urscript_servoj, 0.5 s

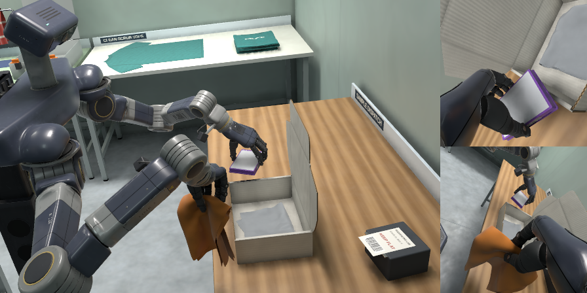R joints 74 84 -66 103 119 -84 -42, 398 -225 267, 2 9 -100, 25 96 9, 0, tips 17 35 125, 21 51 126, 8 50 126, -13 47 121, -28 49 110. L joints 45 59 -72 106 35 -83 15, 531 177 138, 11 25 -96, -91 42 0, 77, tips 15 -1 126, 21 -93 127, 4 -93 125, -13 -90 122, -27 -92 108. Torso joints 557. Base. Camera 449 -1080 860, 0 88 -47, 99 -5 -10
servoj([1.2883, 1.4636, -1.1472, 1.8025, 2.0759, -1.4695, -0.7355]) # right
rq_move(255) # right
set_thumb([0.017, 0.035, 0.125]) # right
set_index([0.021, 0.051, 0.126]) # right
set_middle([0.008, 0.050, 0.126]) # right
set_ring([-0.013, 0.047, 0.121]) # right
set_little([-0.028, 0.049, 0.110]) # right
servoj([0.7911, 1.0309, -1.2635, 1.8430, 0.6137, -1.4539, 0.2704]) # left
rq_move(49) # left
set_thumb([0.015, -0.001, 0.126]) # left
set_index([0.021, -0.093, 0.127]) # left
set_middle([0.004, -0.093, 0.125]) # left
set_ring([-0.013, -0.090, 0.122]) # left
set_little([-0.027, -0.092, 0.108]) # left
set_torso([0.557])
set_base([0.000, 0.000, 0.0000])

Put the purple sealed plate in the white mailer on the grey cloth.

servoj([1.2898, 1.4629, -1.1465, 1.8037, 2.0767, -1.4698, -0.7356]) # right
set_thumb([0.020, 0.073, 0.107]) # right
set_index([0.019, 0.028, 0.115]) # right
set_middle([0.005, 0.038, 0.119]) # right
set_ring([-0.013, 0.047, 0.122]) # right
servoj([0.2410, 1.1060, -1.2231, 1.5749, 0.3918, -1.7016, 0.7935]) # left
rq_move(88) # left
set_thumb([0.015, -0.012, 0.127]) # left
set_index([0.021, -0.086, 0.127]) # left
set_middle([0.004, -0.088, 0.125]) # left
set_little([-0.027, -0.092, 0.109]) # left
set_base([0.000, 0.000, 0.0002])
